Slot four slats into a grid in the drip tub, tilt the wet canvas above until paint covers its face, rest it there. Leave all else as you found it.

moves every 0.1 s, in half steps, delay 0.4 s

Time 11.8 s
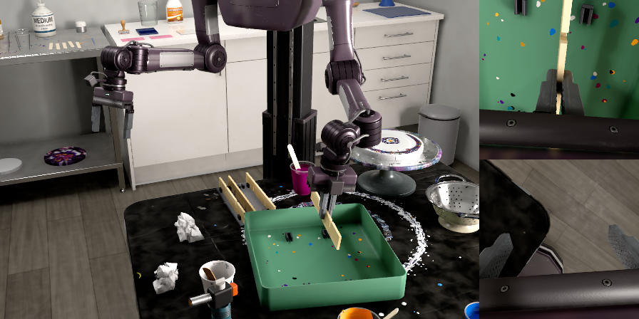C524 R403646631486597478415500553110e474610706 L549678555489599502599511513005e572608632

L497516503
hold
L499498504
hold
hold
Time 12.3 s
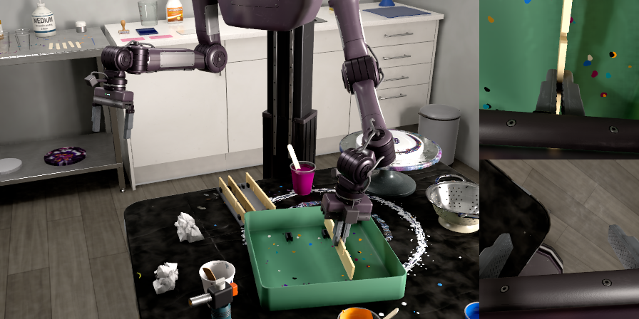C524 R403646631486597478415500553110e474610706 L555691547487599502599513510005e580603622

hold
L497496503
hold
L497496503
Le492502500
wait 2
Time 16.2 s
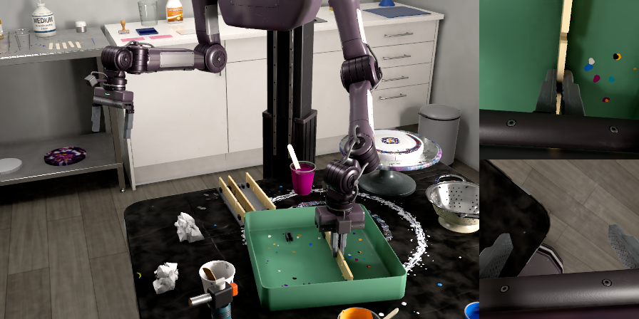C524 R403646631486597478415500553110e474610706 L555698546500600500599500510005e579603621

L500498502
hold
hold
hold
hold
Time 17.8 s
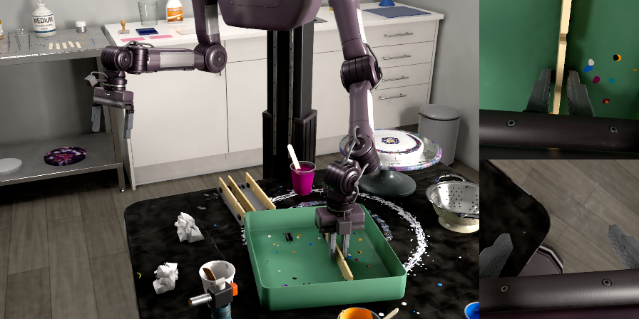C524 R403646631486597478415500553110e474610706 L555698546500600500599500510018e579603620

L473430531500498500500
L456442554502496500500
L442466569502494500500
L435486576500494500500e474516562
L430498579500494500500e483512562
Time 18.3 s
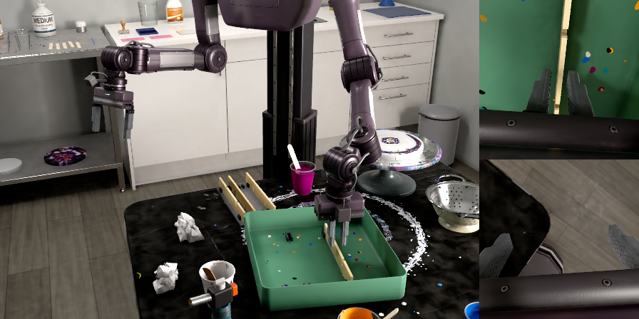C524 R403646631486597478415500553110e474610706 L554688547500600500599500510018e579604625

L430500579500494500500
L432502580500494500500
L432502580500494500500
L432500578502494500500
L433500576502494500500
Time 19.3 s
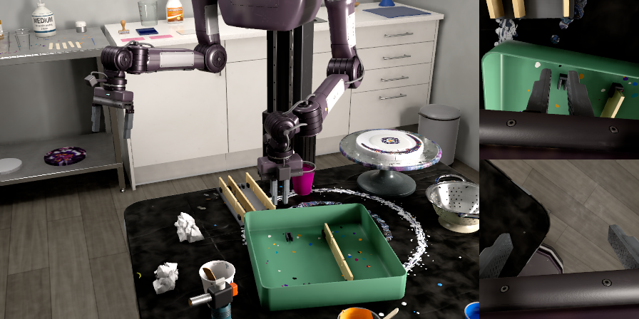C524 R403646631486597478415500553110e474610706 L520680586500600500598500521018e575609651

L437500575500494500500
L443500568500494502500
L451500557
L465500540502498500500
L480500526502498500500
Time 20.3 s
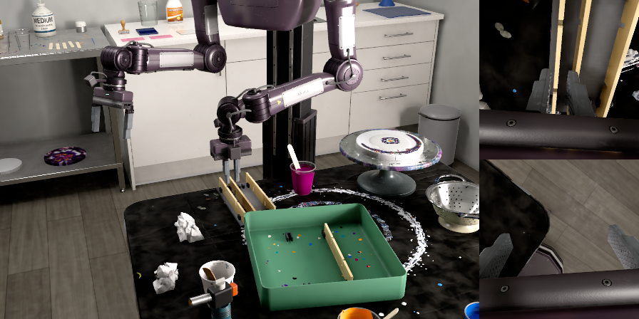C524 R403646631486597478415500553110e474610706 L489681620500600500595500530018e573610648

hold
L502500500
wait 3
L502512500
L502524498
L502536498
L502542500
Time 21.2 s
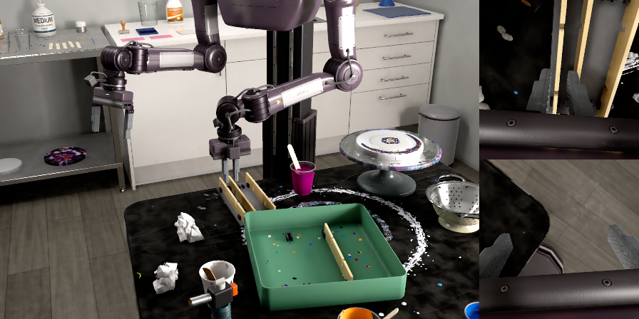C524 R403646631486597478415500553110e474610706 L489681621500600500595500530018e573610648

L502546500
L502544500e490500490
L502534502e491500494
L502524502e493500494
L502512500
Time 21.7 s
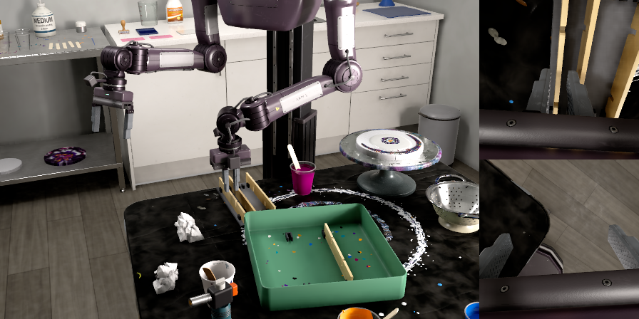C524 R403646631486597478415500553110e474610706 L489690620500600500595500530018e572610645

hold
hold
L502498500500500500482
hold
hold
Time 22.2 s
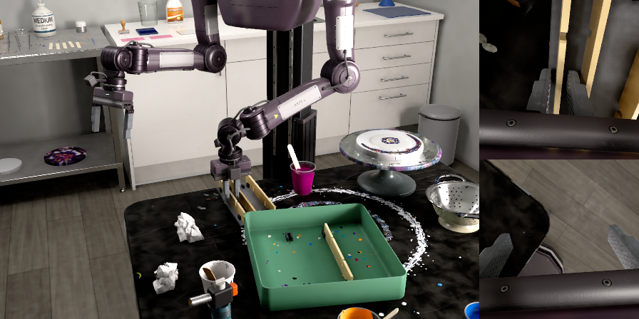C524 R403646631486597478415500553110e474610706 L489697620500600500595500530018e570610643

hold
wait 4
L502484502
L502466500
L505442495
L509422486
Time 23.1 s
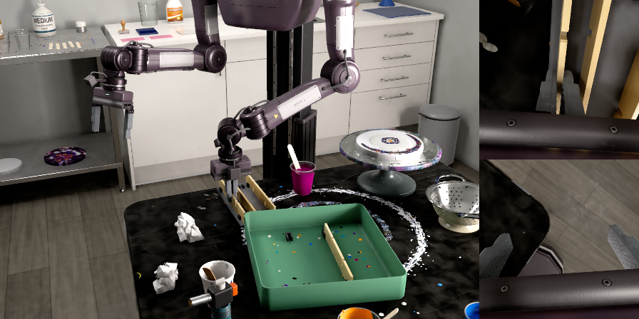C524 R403646631486597478415500553110e474610706 L489697620500600500595500530005e570610643

L523422460500502502500
L537436434499506504500
L549462416499508504500
L552484409501508504500
L555496405501506504500
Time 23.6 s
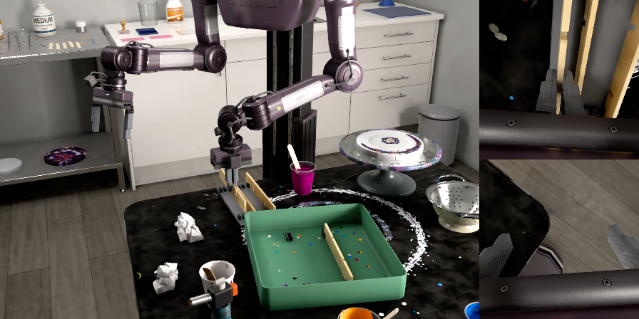C524 R403646631486597478415500553110e474610706 L490685619500600500595500530005e573610647

L553500405499506504500
L553500405499508504500
L553498403499508504500
L553498405499508504500e474498460
L553498405499508504500
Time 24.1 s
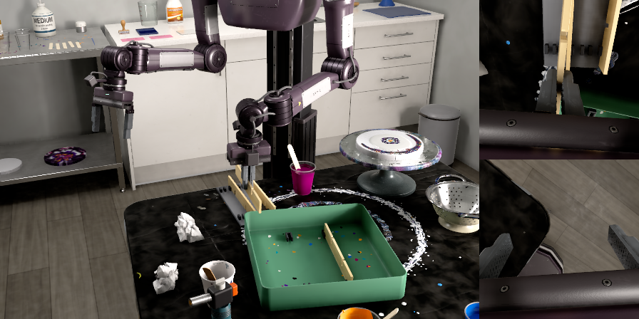C524 R403646631486597478415500553110e474610706 L502676596496600501597504524005e571610652

L555498405499506504500
L555498405499506504500
L552512409499508506500
L547528416499508506500
L533550442
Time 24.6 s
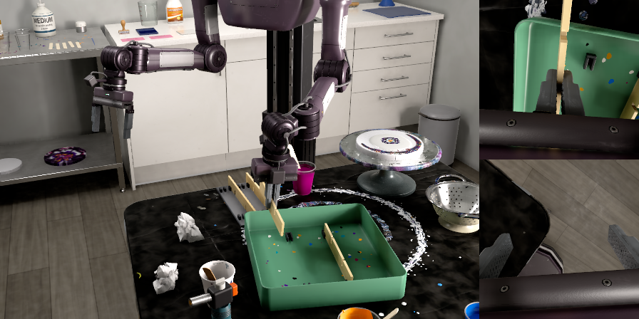C524 R403646631486597478415500553110e474610706 L517676569492600502598508517005e564610643

L519564467
L511556488
L506536499
L501516504
hold
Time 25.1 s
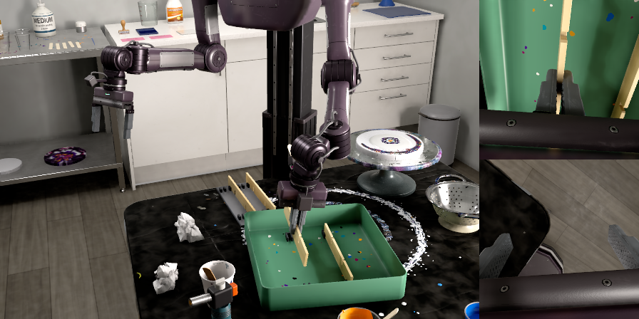C524 R403646631486597478415500553110e474610706 L529683546487599503599512511005e566605622

hold
hold
hold
hold
L499498504
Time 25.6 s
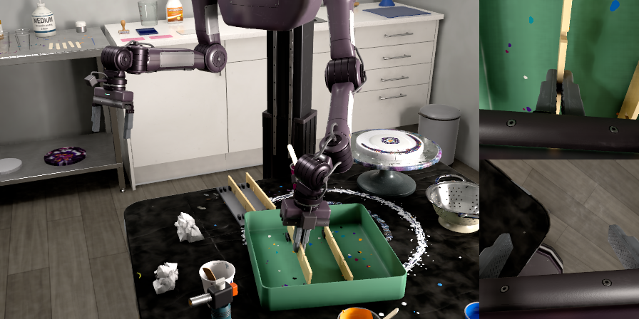C524 R403646631486597478415500553110e474610706 L531692544488599502599512511005e568603617

L497498505
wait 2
L502496502
hold
L502496502500502500500
L502494500502502502500
L502494498
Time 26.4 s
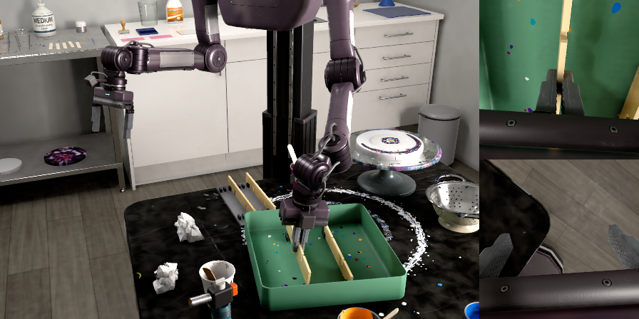C524 R403646631486597478415500553110e474610706 L530692545488599502599512511005e568603617

L502500500502500500500
L502506502
L500508502
L502506502
L504502501500498500500
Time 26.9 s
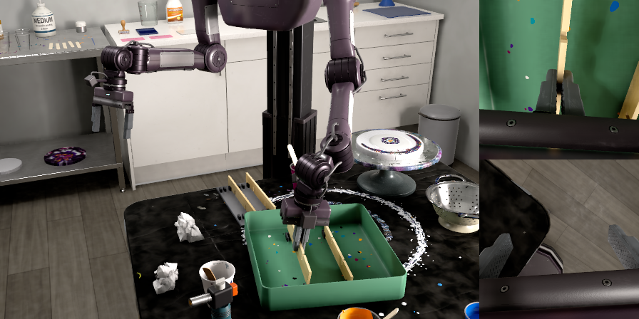C524 R403646631486597478415500553110e474610706 L530691544487599503599513510005e568602617

L504500499
L503500497
L501502496498498500500
L500502498496498499500
L502502500497500497500
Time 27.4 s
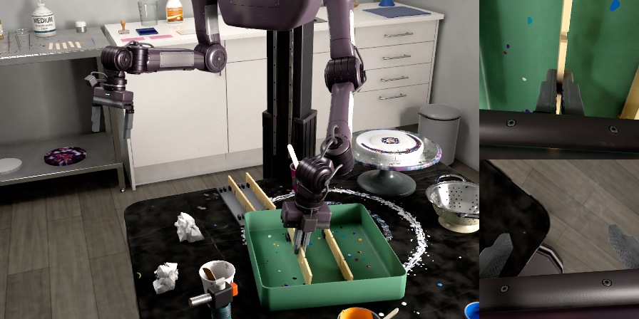C524 R403646631486597478415500553110e474610706 L531693544487599503599513511005e567602616

L504500501499502496500e496502501
L502502502499502494500e492500498
L500504502499500487500
L498506502499500485500
L497508503499500487500
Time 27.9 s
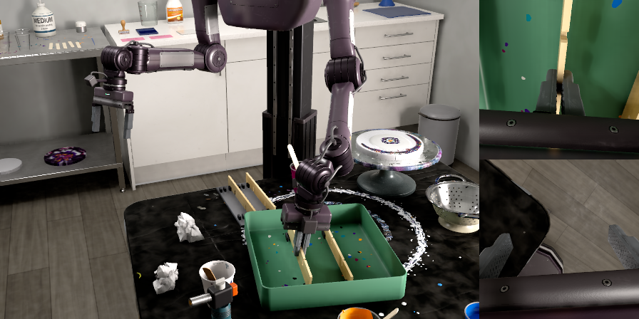C524 R403646631486597478415500553110e474610706 L531694543487599502599512510005e567602615

L499510504498498491500
L499512504
hold
hold
hold
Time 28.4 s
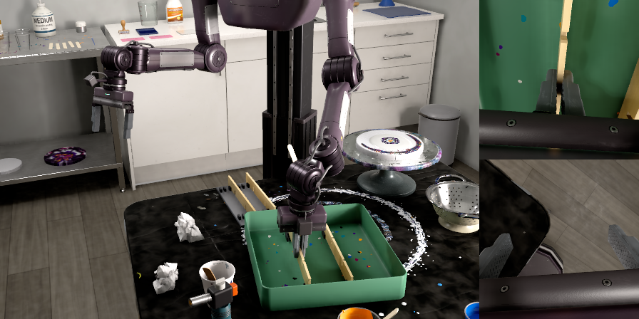C524 R403646631486597478415500553110e474610706 L531695543498600503600502509005e565601613

L499494504
L499482504
L499472504496500507500
L501474506497500516500
L500482508496500518500
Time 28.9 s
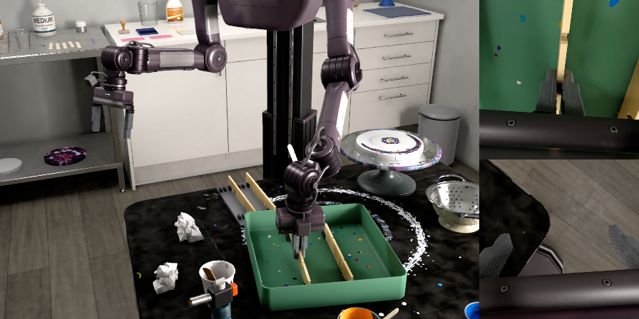C524 R403646631486597478415500553110e474610706 L531696543499600503600500509005e565600613

L501492506497498514500
L500496502498498508500
L500498500
hold
hold
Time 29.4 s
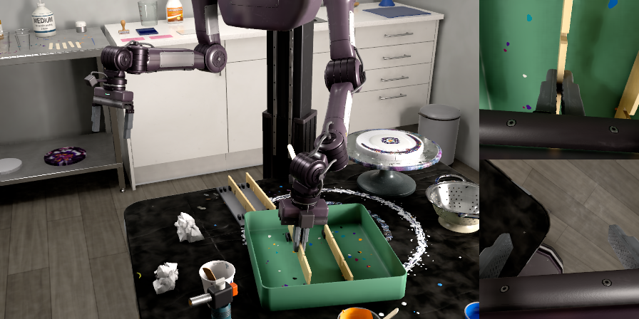C524 R403646631486597478415500553110e474610706 L531691544491600499599510510005e568603619

hold
hold
hold
L502498502
hold
L502498502
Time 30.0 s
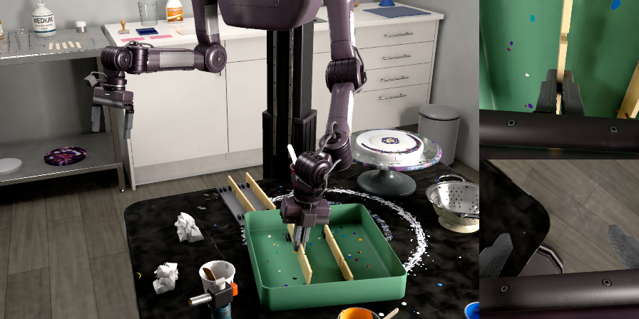C524 R403646631486597478415500553110e474610706 L531691544487599499599513511005e569604620

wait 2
L500500502
L500504502
L500506502
L500508502
L500506502
L502502500500498500500
L502500498
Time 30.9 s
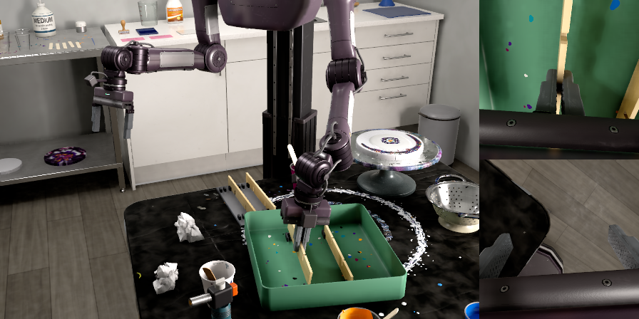C524 R403646631486597478415500553110e474610706 L531692544487599499599513511005e569604619

L503500497
L501502496
L500504500498500500500
L502504502
L503504503500502498500
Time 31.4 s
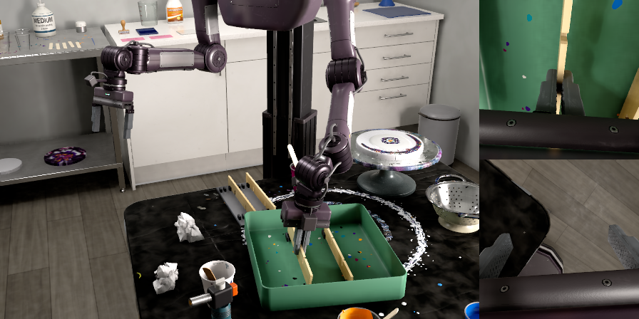C524 R403646631486597478415500553110e474610706 L531693544487599499599513511005e569603618

L503504503502502492500
L502506502503502488500
L500508502503500486500
L498512502503498486500
L500516502502498490500
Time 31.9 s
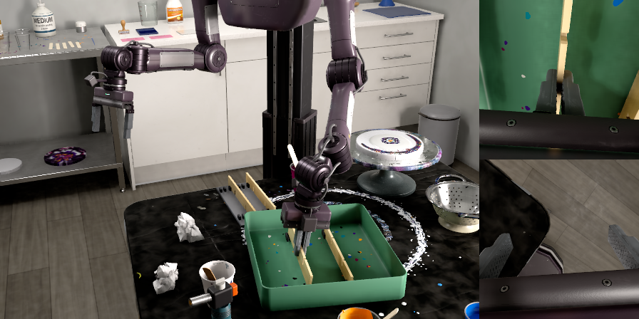C524 R403646631486597478415500553110e474610706 L531694543488599497599513510005e569603618

L502500500500500502500
L504490499502502502500
hold
hold
hold
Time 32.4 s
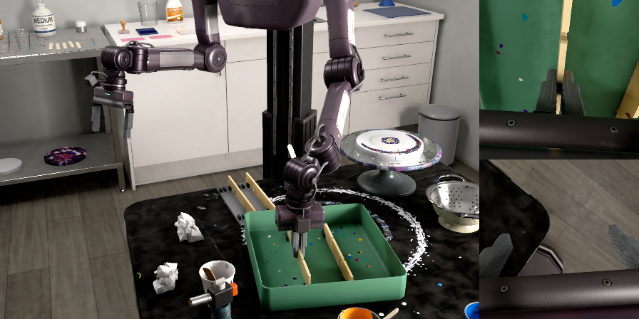C524 R403646631486597478415500553110e474610706 L530696543499600497599501510005e567602616

L501496504
L501498504500500498500
L502502502501500496500
L502504502499500494500
L502504500499500494500
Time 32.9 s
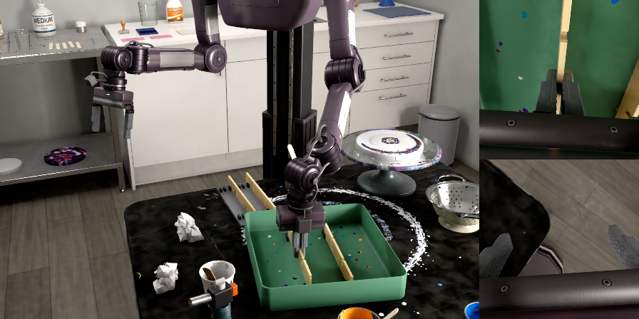C524 R403646631486597478415500553110e474610706 L531695543498600497599502510005e568602616

L502506502499500496500
L502506502501500496500
L502506502503500497500
hold
L503504503
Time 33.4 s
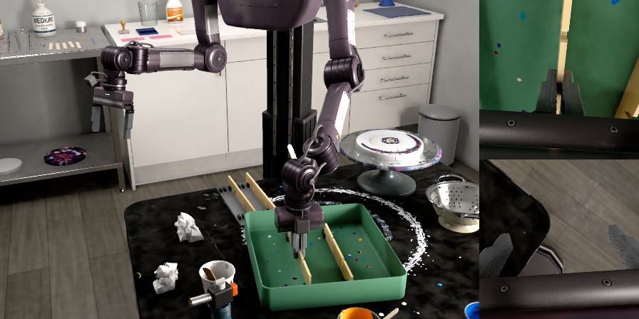C524 R403646631486597478415500553110e474610706 L531696543502600497599499510005e567602615

hold
hold
L502500502501500504500
L501496504498500508500
L503494507498500508500
L500494508
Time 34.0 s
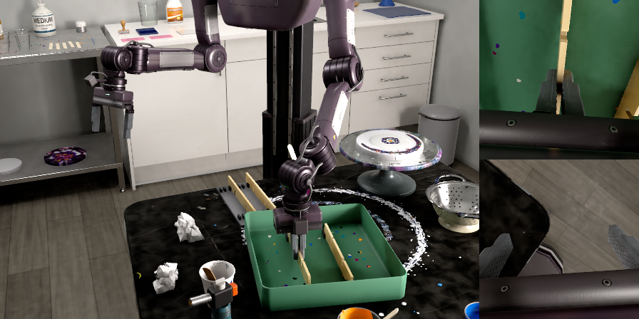C524 R403646631486597478415500553110e474610706 L530696543504600496599497510005e567601615

L500496508
hold
L501498504
hold
hold
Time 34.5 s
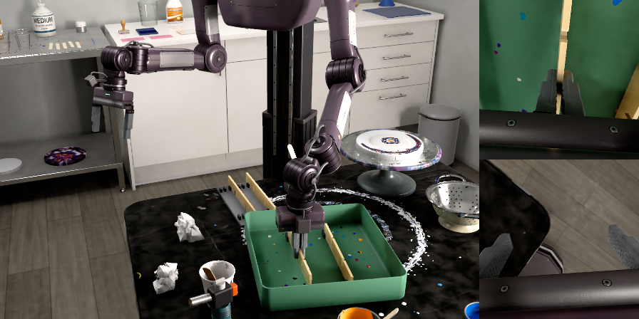C524 R403646631486597478415500553110e474610706 L531696543499600495599501511005e569603617

hold
L500498502
L500498502500502500500
L498498502
L500500502502500498500
L500502502504500499500
L500502502504500501500
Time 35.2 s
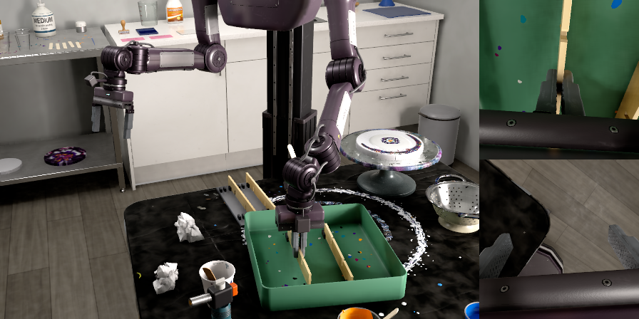C524 R403646631486597478415500553110e474610706 L531696544499600495599501510005e569603617

L500502502504500501500
L500504502506500501500
L500506502
L500504502502500500500
L502502502
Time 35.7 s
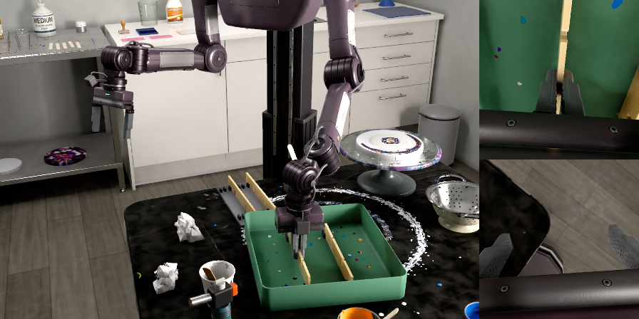C524 R403646631486597478415500553110e474610706 L530697544499600498600501510005e567602616

hold
hold
hold
L500498502
hold
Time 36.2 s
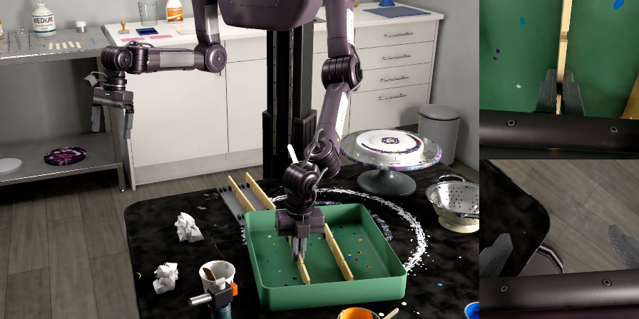C524 R403646631486597478415500553110e474610706 L530698544499600501600501510005e565601613

hold
hold
L502498502500500500513
L502500502
hold
hold
L500498502
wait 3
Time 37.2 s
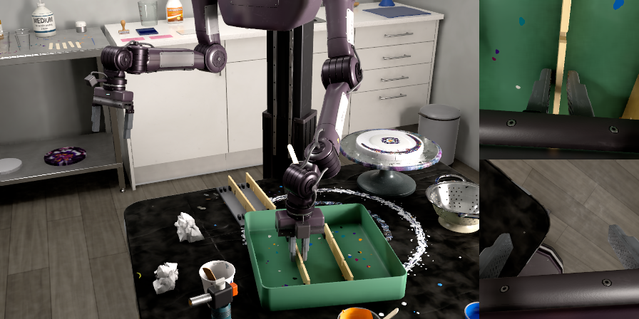C524 R403646631486597478415500553110e474610706 L530698544499600501600501510018e565600613

L502482502
L501464504
L498440510
L493426523500498500500
L487432552500496500500
L482448584500494500500
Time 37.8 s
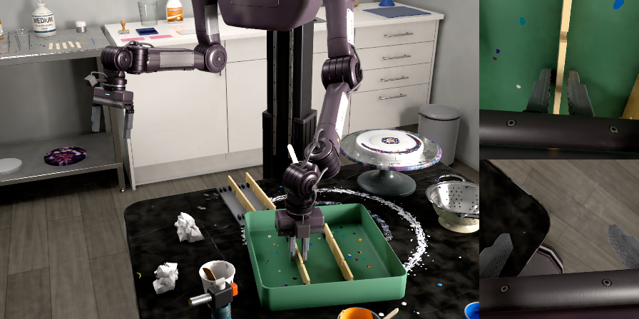C524 R403646631486597478415500553110e474610706 L530697544499600502599501510018e565601613

L478472602500494500500
L477492610500492500500
L474502611500492498500
L475502609500492498500
L475502609500492500500
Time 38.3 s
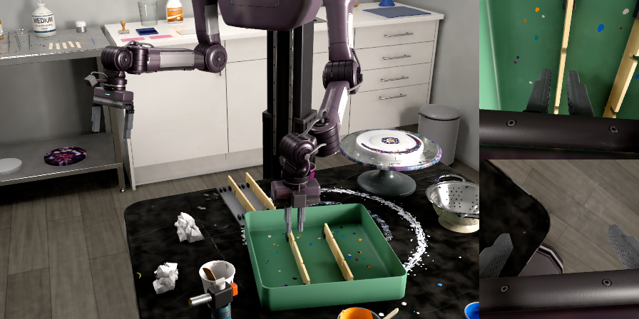C524 R403646631486597478415500553110e474610706 L528681554499600501599501513018e568607628

L475502609502492500500
L475502609500492500500e540490553
L475502609500492500500e547488539
L475502609500494500500e549486521
L476500603500494500500e546486504
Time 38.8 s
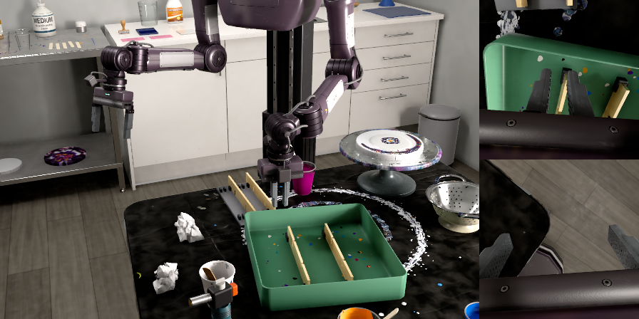C524 R403646631486597478415500553110e474610706 L521680584500600500598500520018e575609650

L477500597500492500500
L482502584500494500500
L487502563500496500500
L492500539
L496500518
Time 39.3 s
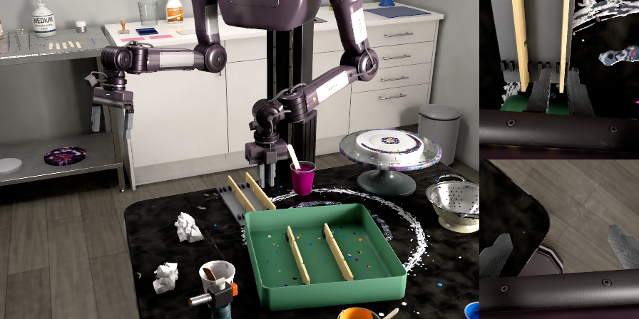C524 R403646631486597478415500553110e474610706 L514680613500600500596500527018e588606658

L501500506
hold
hold
hold
hold
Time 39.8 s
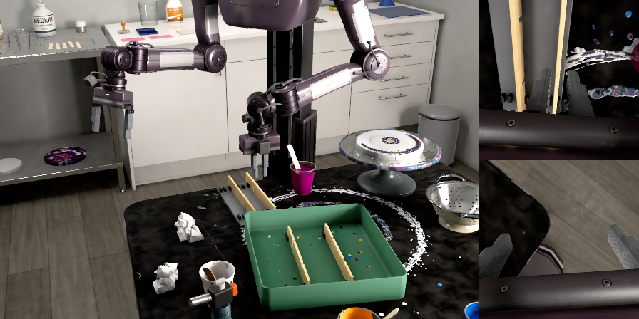C524 R403646631486597478415500553110e474610706 L510681628500600499595500530018e593604655

L500500500
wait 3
L502510500
L502524500
L502536500
L500542498
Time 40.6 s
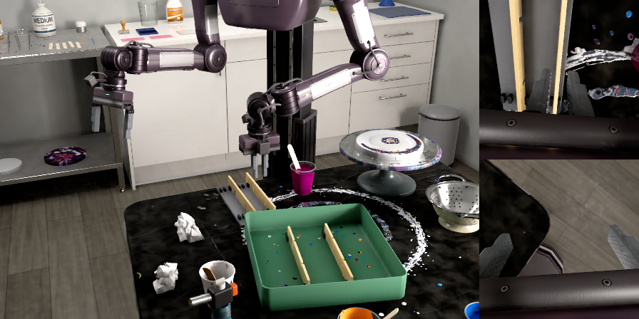C524 R403646631486597478415500553110e474610706 L510681627500600500595500530018e593604655

L502546500
L502544500
L502534502
L500522500
L502512502
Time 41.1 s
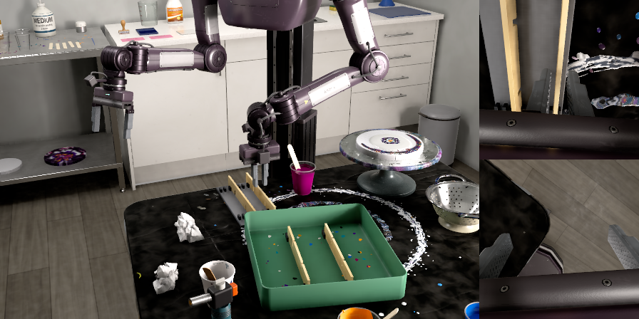C524 R403646631486597478415500553110e474610706 L510690627500600500595500530018e592605652

hold
hold
L500498500500498502482
hold
L502500502500500500500
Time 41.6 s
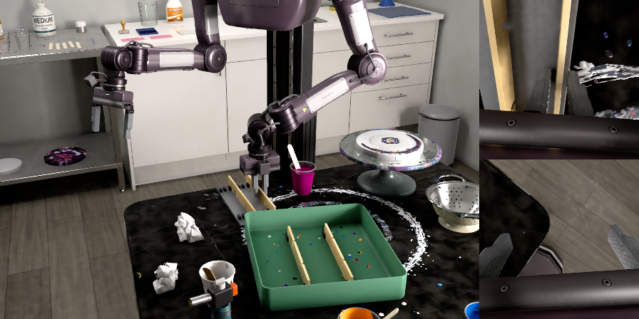C524 R403646631486597478415500553110e474610706 L511697627500600500595500530018e590606648

L502500502
hold
hold
hold
hold
